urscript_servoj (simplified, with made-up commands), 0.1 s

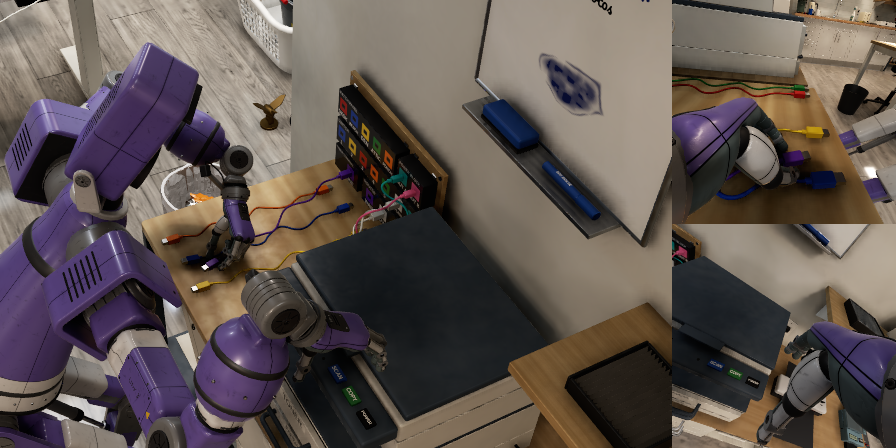R joints 63 87 30 99 -89 115 -172, 340 -481 459, 0 0 -100, 100 0 0, 96, tips 15 -12 123, 21 106 124, 4 106 125, -13 107 122. L joints 89 61 -90 94 130 -62 -49, 349 177 14, -61 -20 -77, -31 95 0, 15, tips 16 -26 124, 15 -67 126, 6 -44 74, -10 -40 66. Torso joints 364. Base. Camera -61 -1308 1675, 30 64 -71, 92 -38 4
right: servoj([1.0927, 1.5192, 0.5273, 1.7264, -1.5539, 2.0062, -2.9978])
right: rq_move(0)
right: set_thumb([0.015, -0.012, 0.123])
right: set_index([0.021, 0.106, 0.124])
right: set_middle([0.004, 0.106, 0.125])
right: set_ring([-0.013, 0.107, 0.122])
left: servoj([1.5477, 1.0604, -1.5664, 1.6366, 2.2669, -1.0907, -0.8579])
left: rq_move(215)
left: set_thumb([0.016, -0.026, 0.124])
left: set_index([0.015, -0.067, 0.126])
left: set_middle([0.006, -0.044, 0.074])
left: set_ring([-0.010, -0.040, 0.066])
set_torso([0.364])
set_base([0.000, 0.000, 0.0000])

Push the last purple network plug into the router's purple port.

right: servoj([1.0922, 1.5213, 0.5262, 1.7262, -1.5524, 2.0045, -2.9972])
left: servoj([1.5438, 1.0602, -1.5675, 1.6356, 2.2680, -1.0879, -0.8612])
left: rq_move(234)
left: set_thumb([0.015, -0.030, 0.124])
left: set_index([0.015, -0.061, 0.126])
left: set_middle([0.006, -0.044, 0.075])
left: set_ring([-0.010, -0.041, 0.065])
